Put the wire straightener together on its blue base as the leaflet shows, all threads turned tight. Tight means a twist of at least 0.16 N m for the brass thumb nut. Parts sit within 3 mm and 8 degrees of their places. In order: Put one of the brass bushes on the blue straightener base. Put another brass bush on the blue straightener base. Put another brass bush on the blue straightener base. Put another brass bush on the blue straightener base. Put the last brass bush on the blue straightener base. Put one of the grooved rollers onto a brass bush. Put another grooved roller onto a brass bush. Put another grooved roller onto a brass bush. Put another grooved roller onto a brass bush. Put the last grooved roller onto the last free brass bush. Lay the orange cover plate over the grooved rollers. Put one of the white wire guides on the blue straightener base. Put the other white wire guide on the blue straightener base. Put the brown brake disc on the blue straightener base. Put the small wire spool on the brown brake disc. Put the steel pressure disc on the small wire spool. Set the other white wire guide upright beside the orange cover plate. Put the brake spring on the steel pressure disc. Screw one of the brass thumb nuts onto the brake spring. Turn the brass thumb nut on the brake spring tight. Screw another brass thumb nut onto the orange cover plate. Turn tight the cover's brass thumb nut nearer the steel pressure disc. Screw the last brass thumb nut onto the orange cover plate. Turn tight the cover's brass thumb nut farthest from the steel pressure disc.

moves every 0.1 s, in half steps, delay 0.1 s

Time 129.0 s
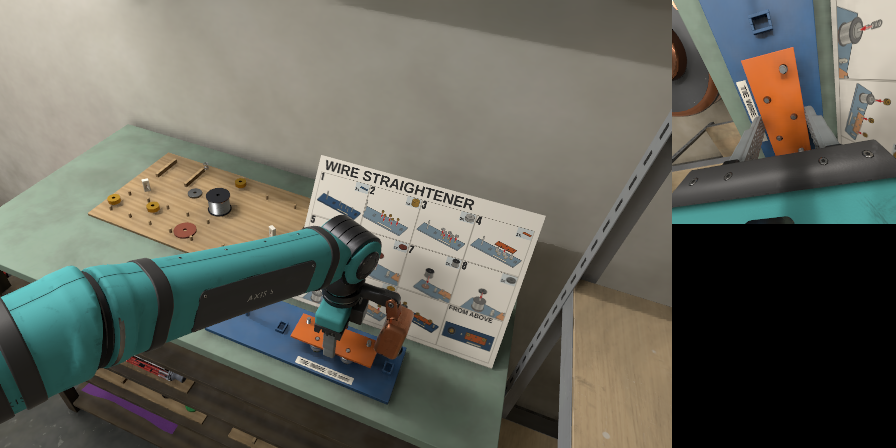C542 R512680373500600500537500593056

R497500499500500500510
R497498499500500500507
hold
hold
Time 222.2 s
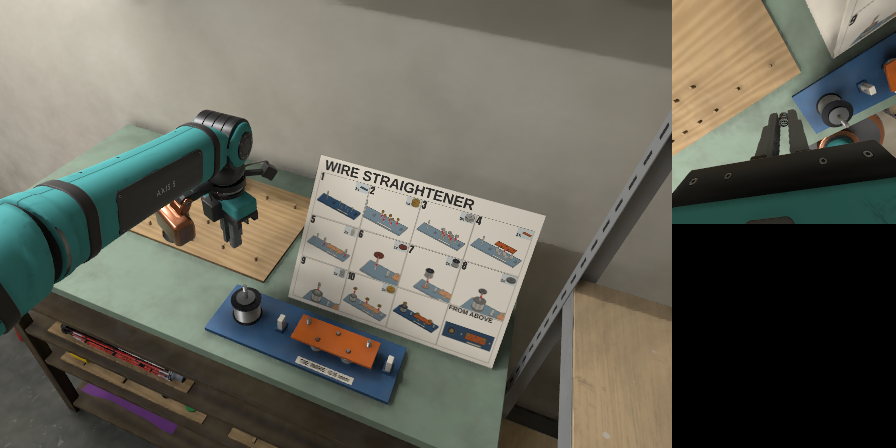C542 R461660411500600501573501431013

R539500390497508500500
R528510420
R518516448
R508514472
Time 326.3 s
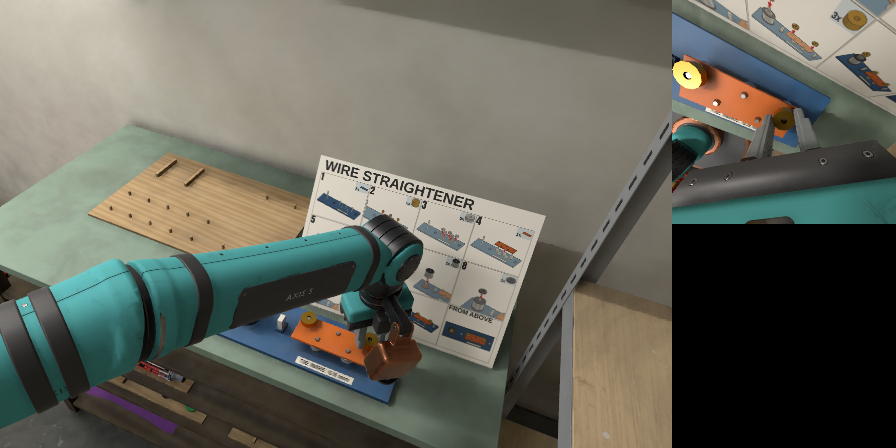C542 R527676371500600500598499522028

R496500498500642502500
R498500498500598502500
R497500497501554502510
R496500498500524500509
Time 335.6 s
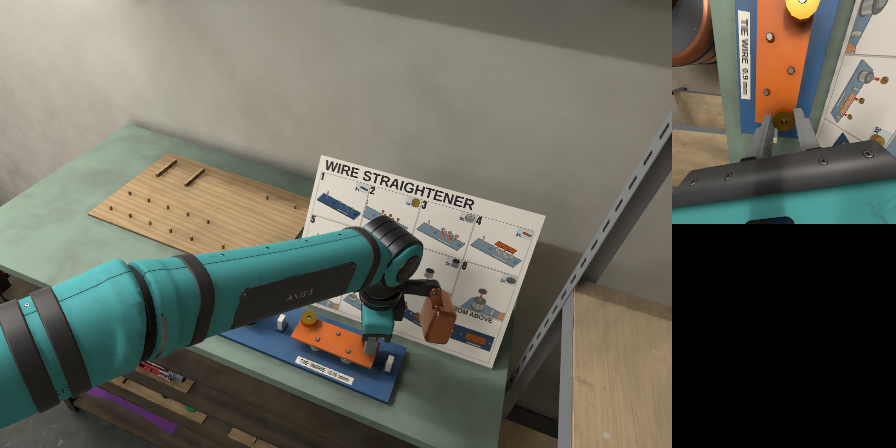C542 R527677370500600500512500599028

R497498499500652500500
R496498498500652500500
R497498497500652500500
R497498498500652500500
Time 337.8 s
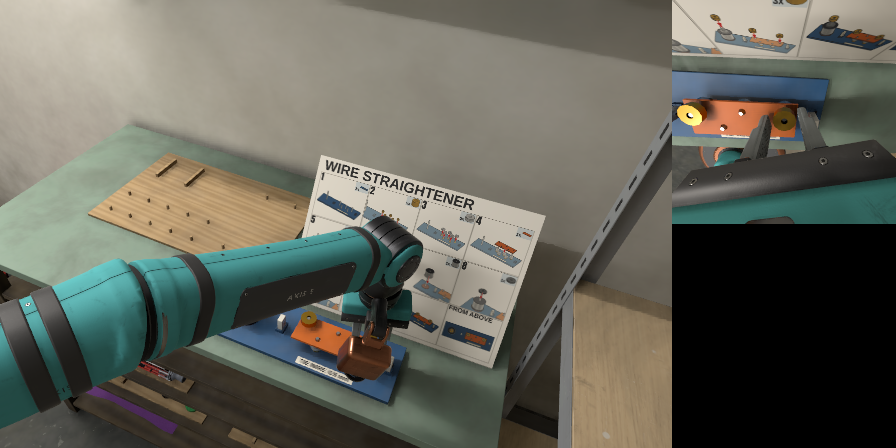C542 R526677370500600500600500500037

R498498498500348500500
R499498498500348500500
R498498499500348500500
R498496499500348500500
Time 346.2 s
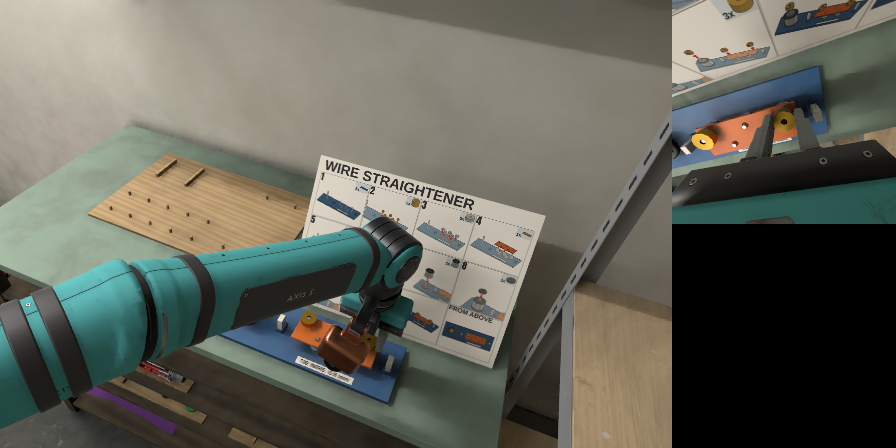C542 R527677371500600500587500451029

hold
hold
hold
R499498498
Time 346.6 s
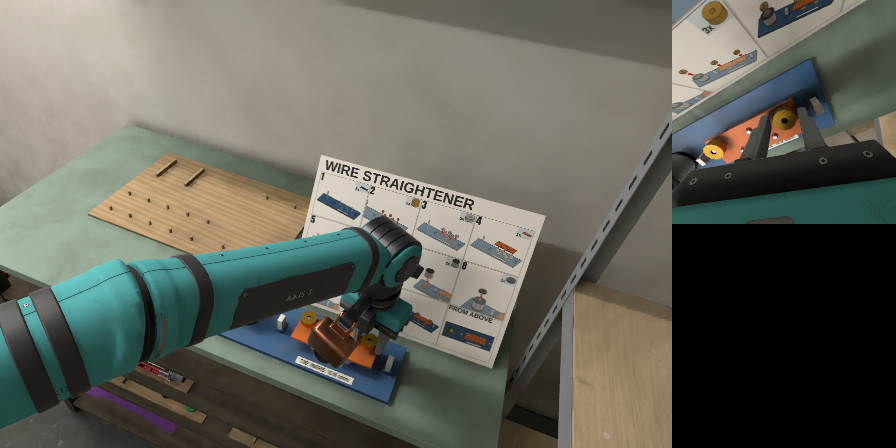C542 R526677370500600500580500441038

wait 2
R499498498500456500500
R499498498500410500500
R499498498500372500500
R499498498500356500500
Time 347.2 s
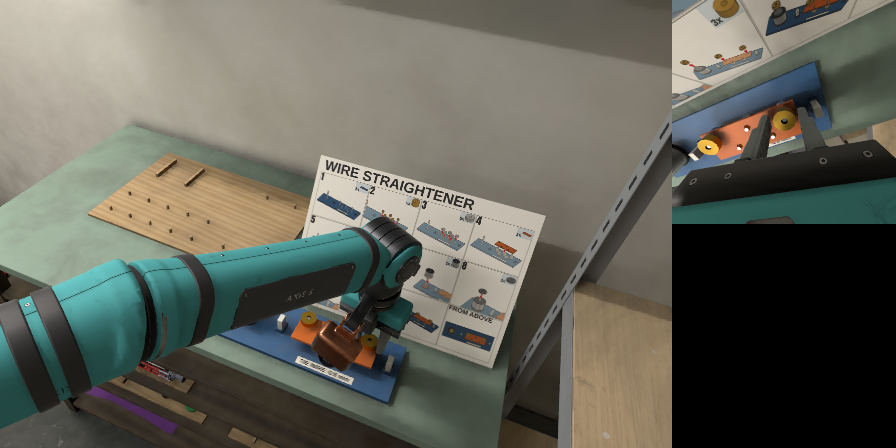C542 R526677370500600500589500454038

R498496499500352500500
R498496498500350500500
R498496498500348500500
R499498498500348500500
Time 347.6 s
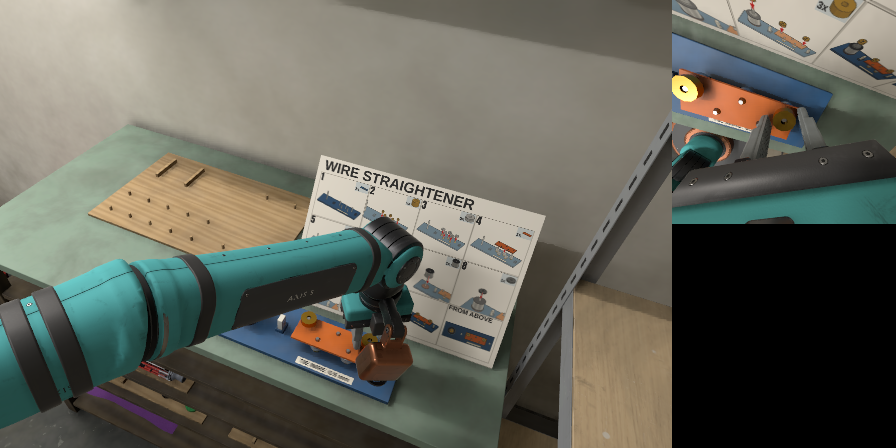C542 R526677370500600500596500529038

R498498499500348500500
R498498499501348498500
R497496500502348499500
R496496497502350499500
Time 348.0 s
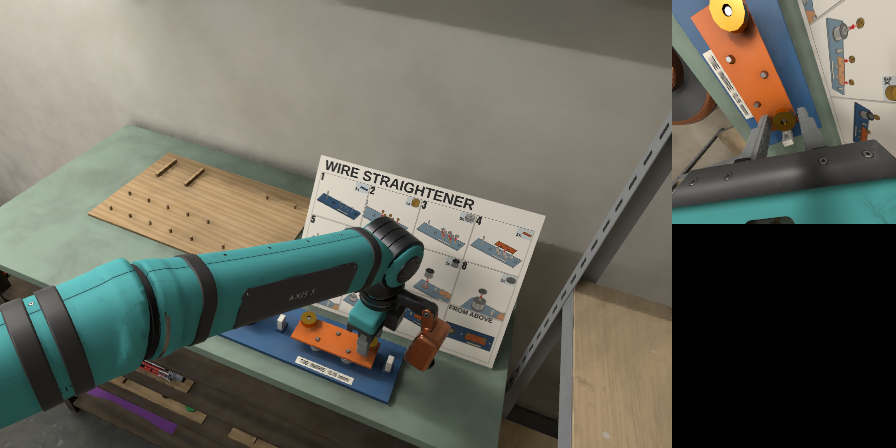C542 R527677371500600500545501589038

R497496497500350500500
R498498498500350500500
R498498498500348500500
R499498497502356501500
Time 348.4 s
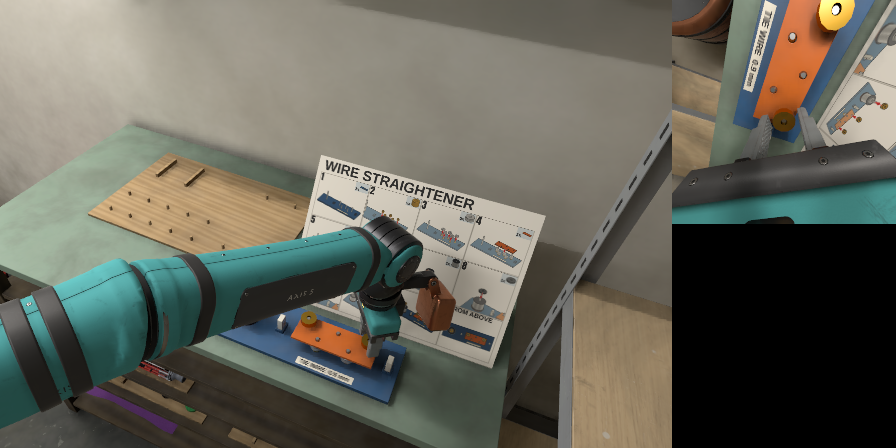C542 R526677370500600500468500595038

R499498497502392501500
R499496499503436500482
hold
hold
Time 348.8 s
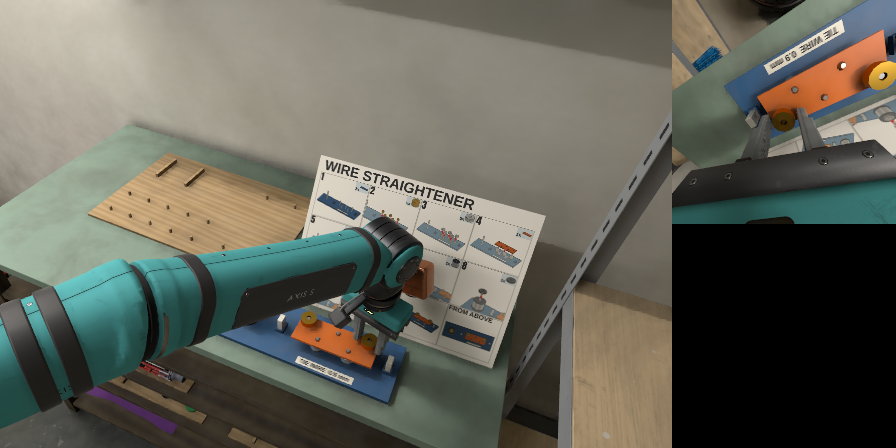C542 R526677370500600500418500557029

R497496499500498500500
hold
hold
hold
R497496499500546500500
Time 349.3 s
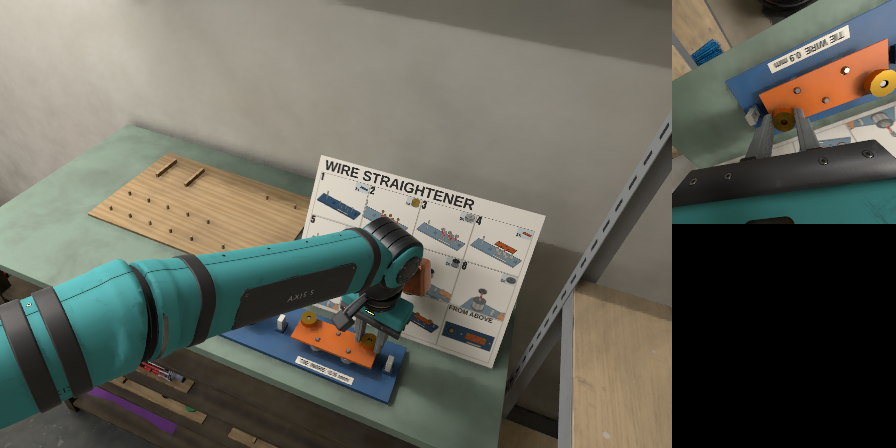C542 R526677370500600500416500553029

R497496499500590500500
R497498499500628500500
R499498499500644500500
R498498499500650500500
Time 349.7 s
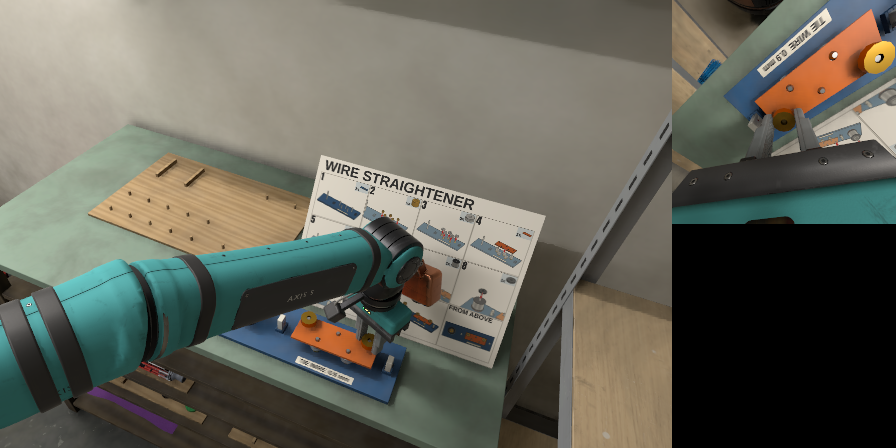C542 R526677370500600500438500578029

R498498499500652500500
R498498499500652500500
R498498498500652500500
R498498498500652500500
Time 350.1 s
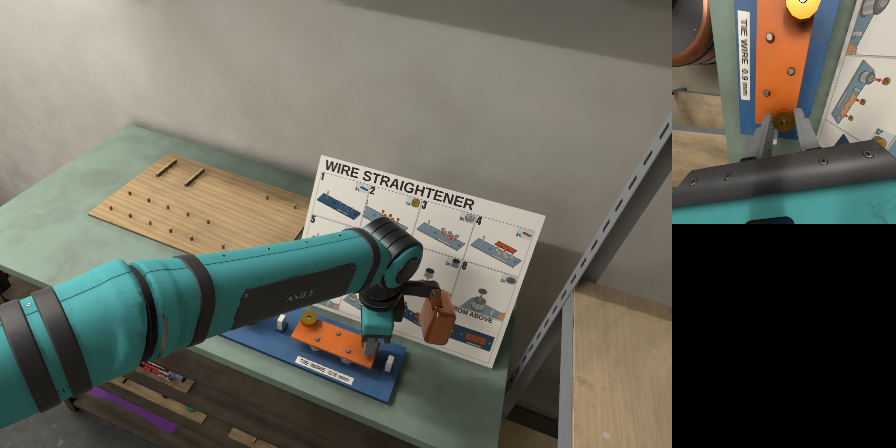C542 R526677370500600500512500599029

R497498499500652500500
R498498497500652500500
R497498497500652500500
R497498498500652500500
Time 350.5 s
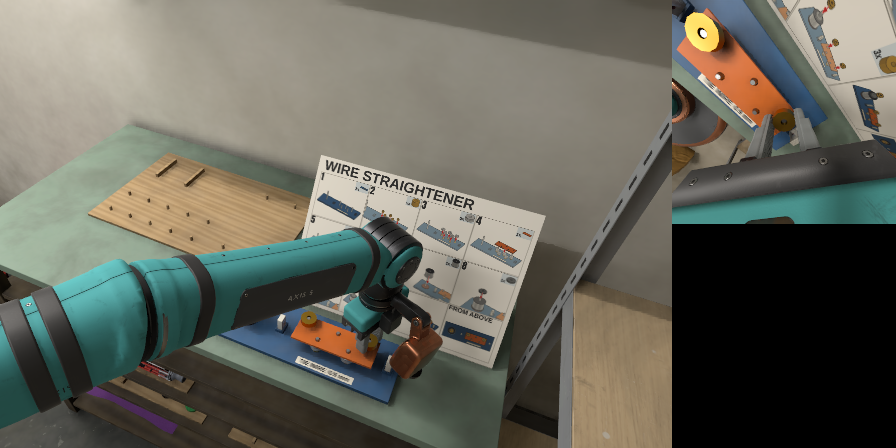C542 R526677371500600500580500560029

R497498496499652502500
R497498497500652502500
R496498496500644502500
R497498496500608502500
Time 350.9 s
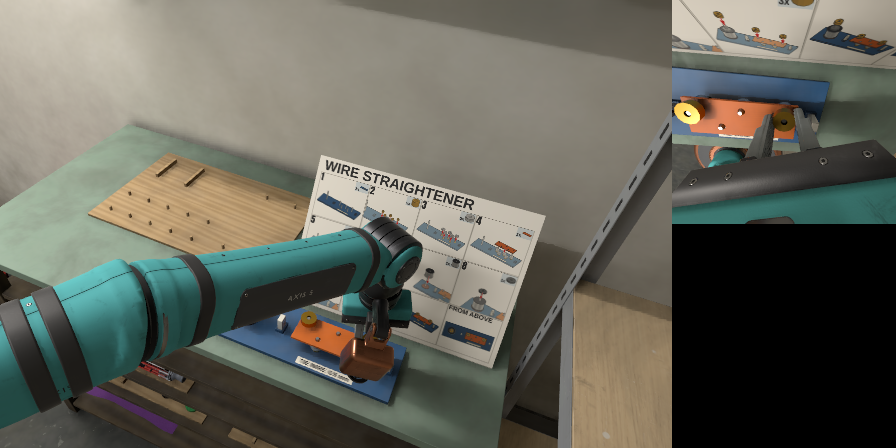C542 R527677371500600500599500484029

R497498497501564502510
R496498497500528500509
hold
hold
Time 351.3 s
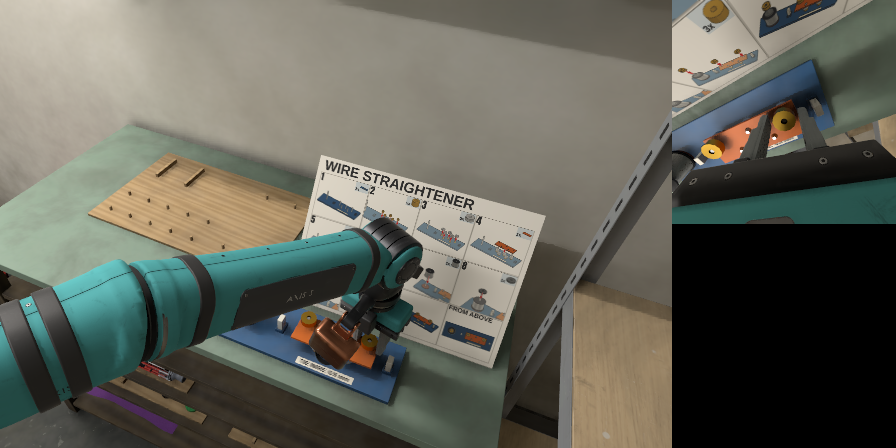C542 R526677370500600500581500441038

hold
R499496498
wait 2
R499496498500456500500
R499498498500410500500
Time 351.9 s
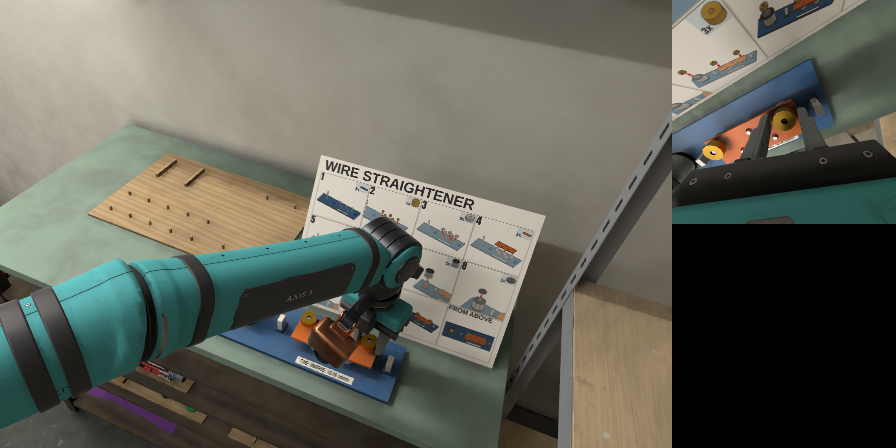C542 R526677370500600500580500441038

R499498498500372500500
R499498498500356500500
R498496499500352500500
R498496498500350500500
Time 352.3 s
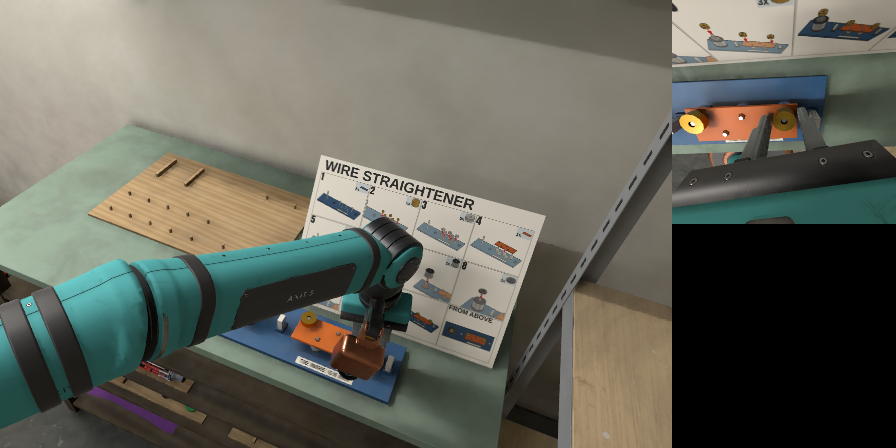C542 R527677370500600500599500490038

R498496498500348500500
R499496498500348500500
R498498499501348498500
R497498497501348498500
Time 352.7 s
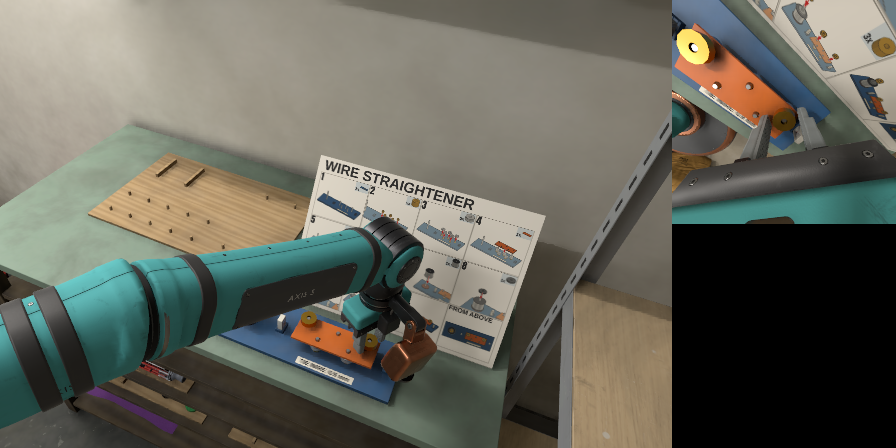C542 R527677370499600500577500564038

R496498498502348499500
R496496497500348500500
R499496498500350500500
R500496498500350500500
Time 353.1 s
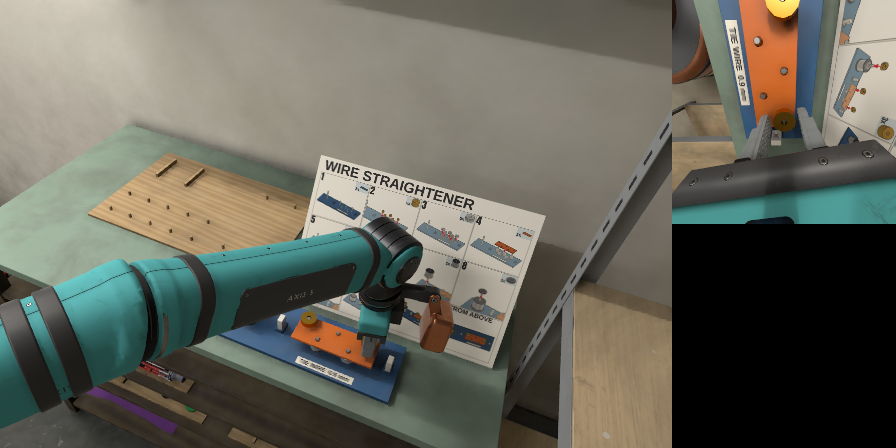C542 R526677370500600500507500600038

R498496498502350500500
R499496497502356501500
R498496499502392501500
R499498499501436499482
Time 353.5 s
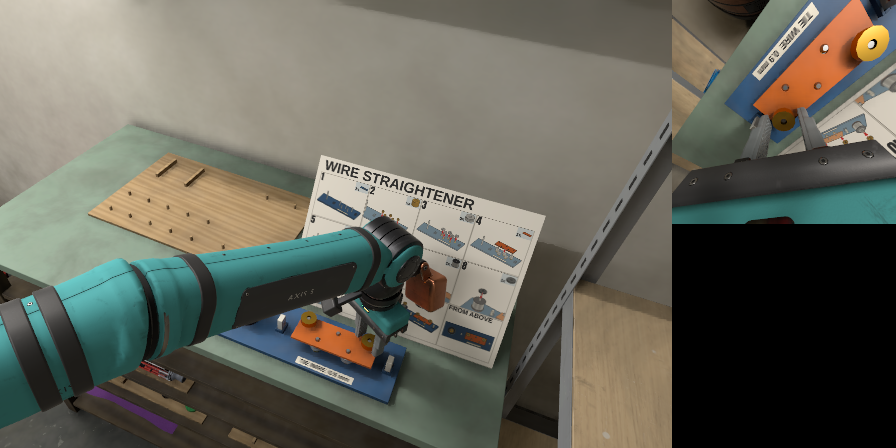C542 R526677370500600500434500575038

hold
hold
R497498499500498500500
hold
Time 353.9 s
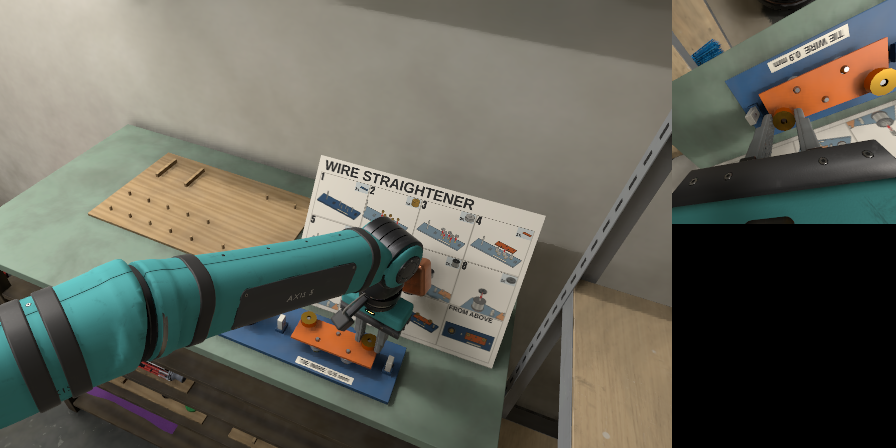C542 R527677370500600500416500554029

hold
hold
R497498499500544500500
R497498499500590500500
R497498499500628500500
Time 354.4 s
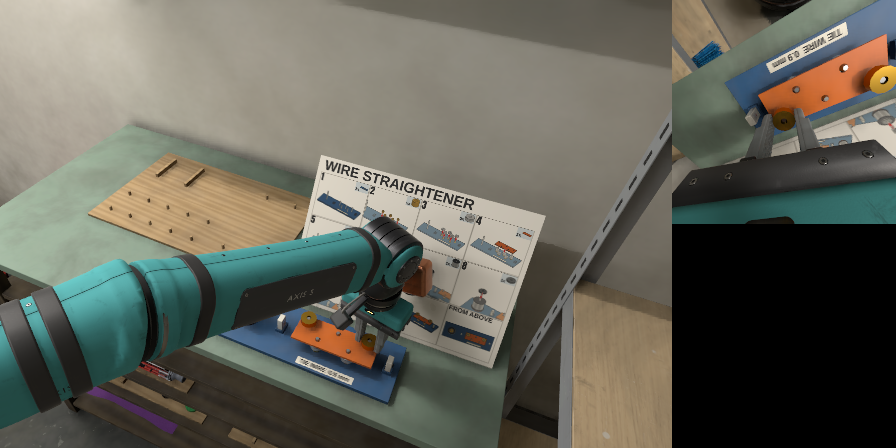C542 R527677370500600500420500561029

R497498497500646500500
R497498498500650500500
R496498498500652500500
R496498499500654500500
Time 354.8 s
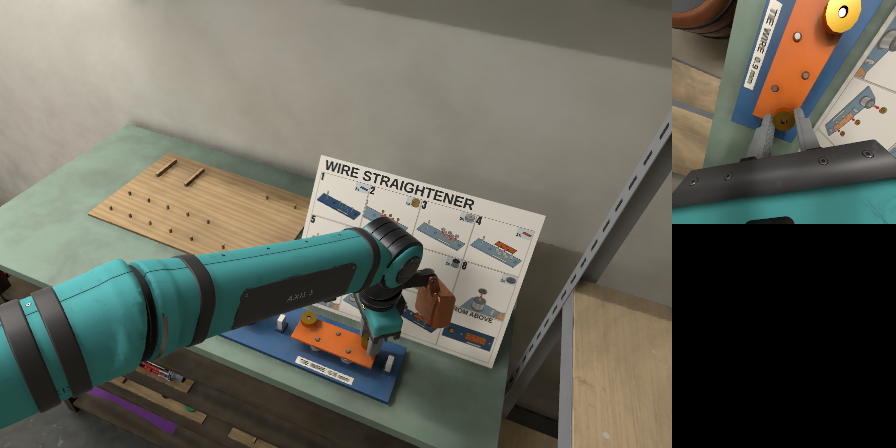C542 R527677370500600500482500598029

R498498498500654500500
R498498498500654500500
R497498499500654500500
R496498498500654500500
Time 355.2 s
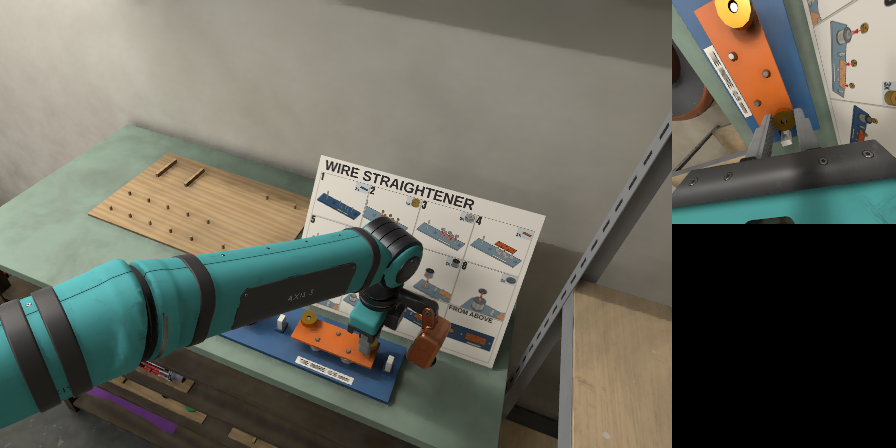C542 R527677370500600500558500581029

R497498497500652500500
R497498498500652500500
R496498498500652500500
R497498497500652500500
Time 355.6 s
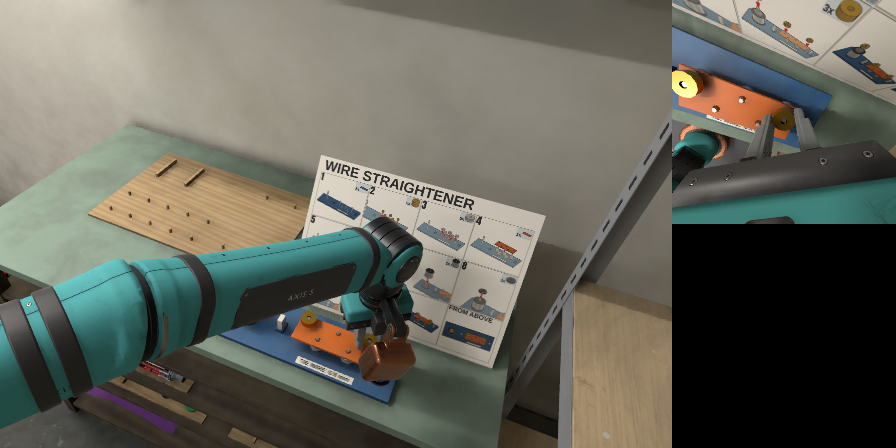C542 R527677371500600500599500514029

R496498498500644500500
R498498498500608500500
R497498497500564500510
R496498497500528500509
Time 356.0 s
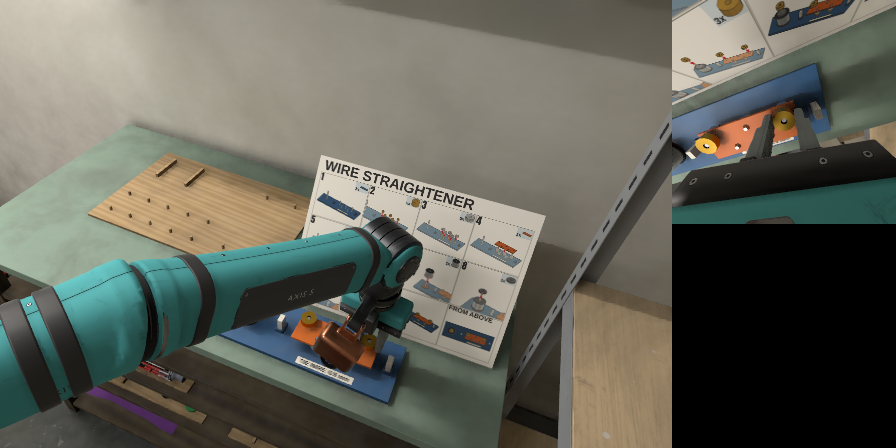C542 R527677371500600500585500447029

hold
hold
hold
hold
R499498498500454500500
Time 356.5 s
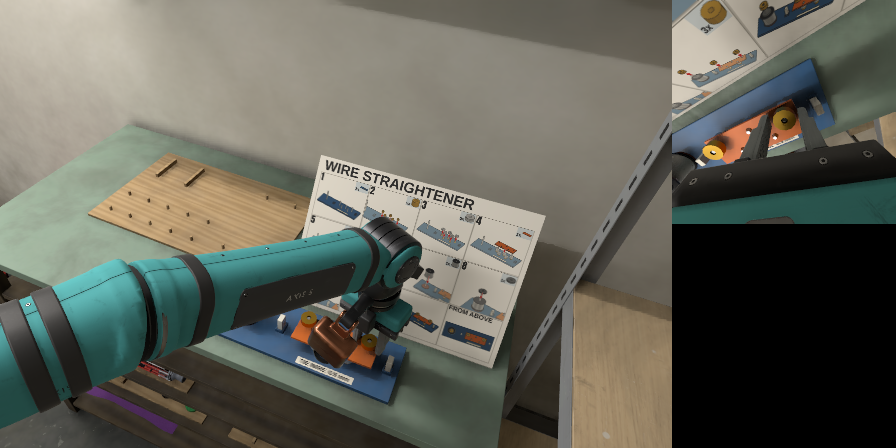C542 R526677370500600500580500441038

R499498498500408500500
R499498498500368500500
R499496498500352500500
R498496499500346500500
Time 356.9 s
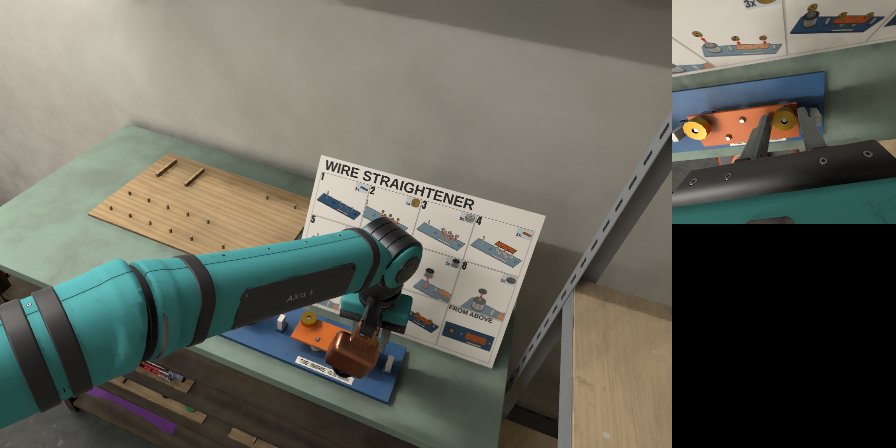C542 R526678370500600500598500481038

R498496498500344500500
R498498498500344500500
R498498499500344500500
R498498499500344500500
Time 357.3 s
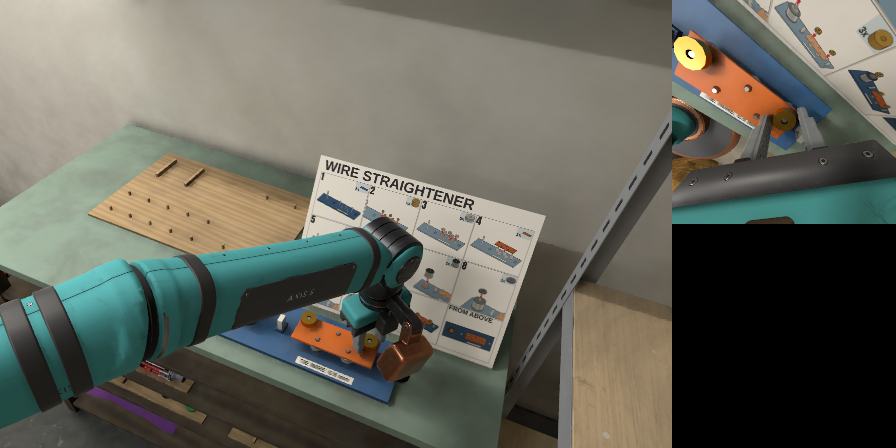C542 R526677370500600500580500559038

R499496499501342499500
R499496498502342499500
R498496496502342499500
R498498498500344500500
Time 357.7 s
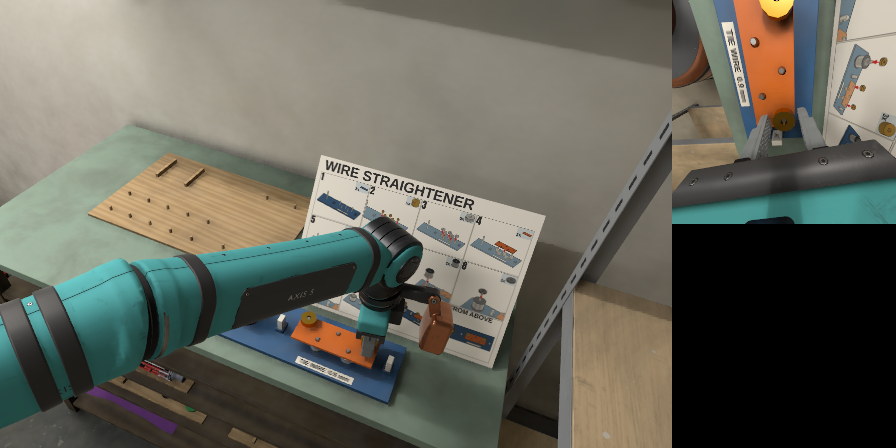C542 R526677371500600500510500599038

R498498498500344500500
R498498498500344500500
R499496497502344501500
R498496499502344501500
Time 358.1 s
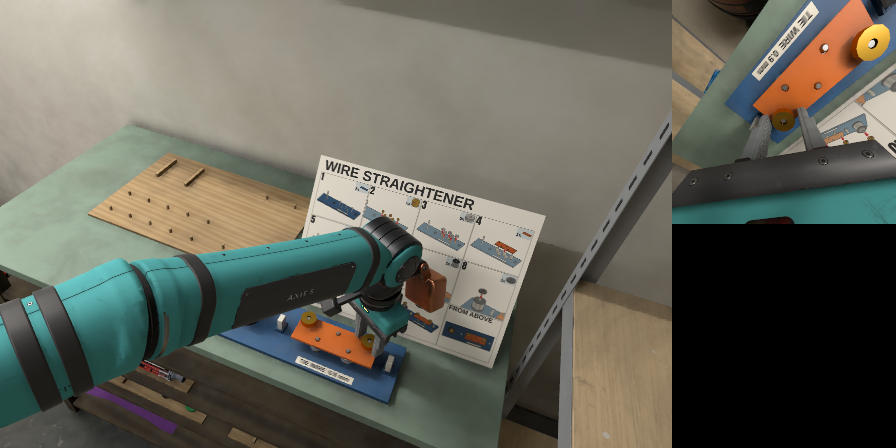C542 R526677370500600499434500575038

R499496499501350501500
R499498498500388500500
R499498498500434500482
R498498498
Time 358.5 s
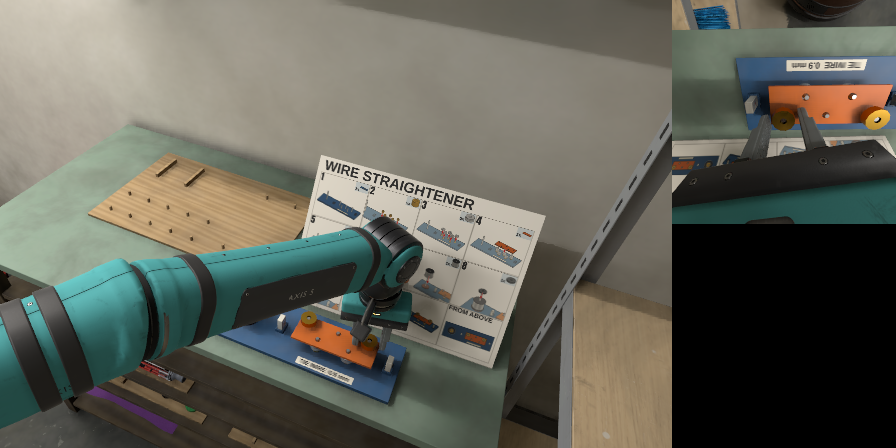C542 R526677370500600500401500512038

hold
hold
hold
hold
R498498498500544500500
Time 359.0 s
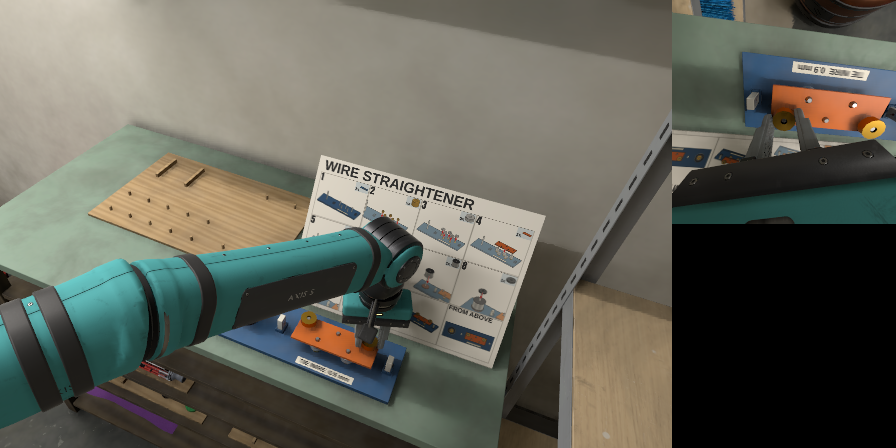C542 R527677370500600500400500504029

R498498498500590500500
R498498498500628500500
R498498498500644500500
R497498499500648500500
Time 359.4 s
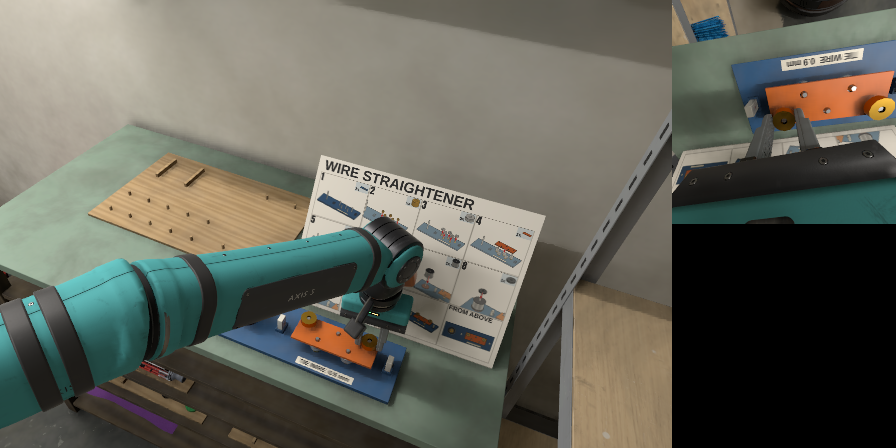C542 R527677370500600500407500537029

R496498498500650500500
R496498499500652500500
R497498498500652500500
R496498498500652500500
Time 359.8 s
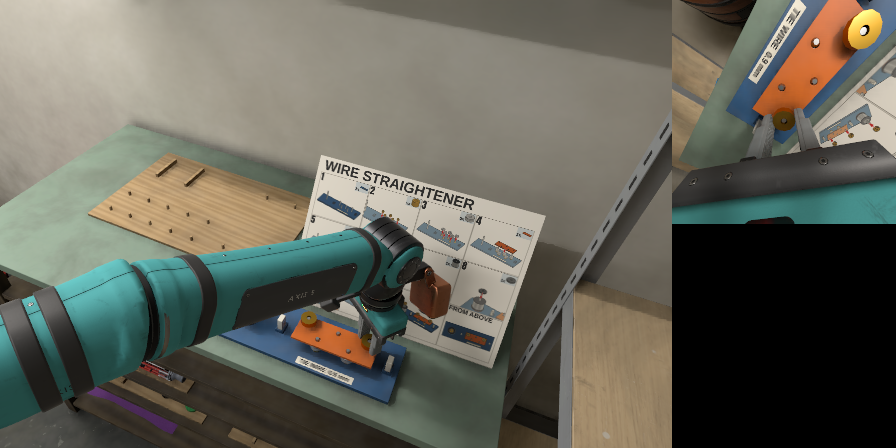C542 R527677370500600500461500592029

R496498497500652500500
R498498498500650500500
R498498498500642500500
R497498499500630500500
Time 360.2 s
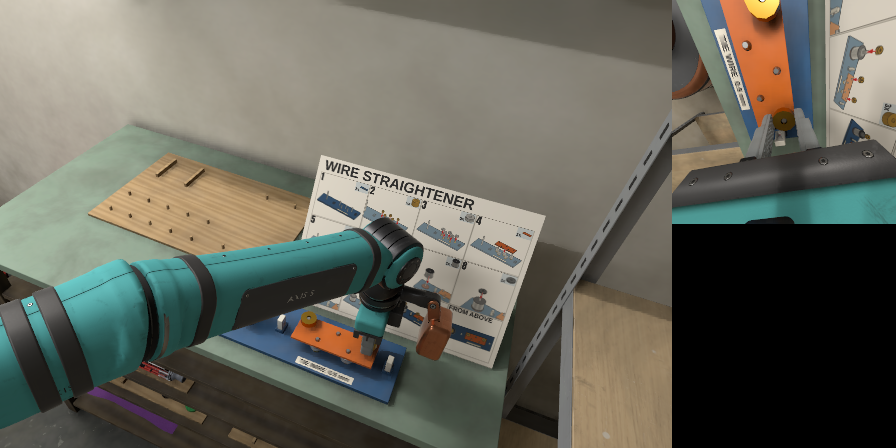C542 R527677370500600500540500592029

R496498498500608500500
R497498497500584500500
R497498498500554500500
hold
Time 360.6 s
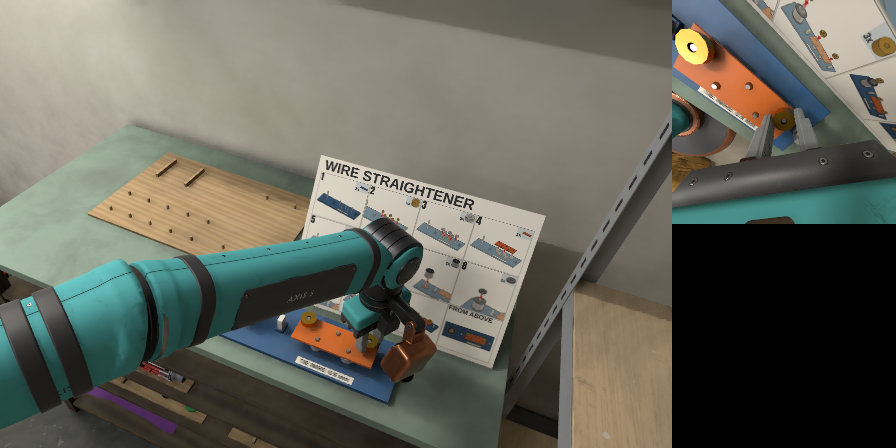C542 R527678370500600500586500552029

hold
hold
hold
hold
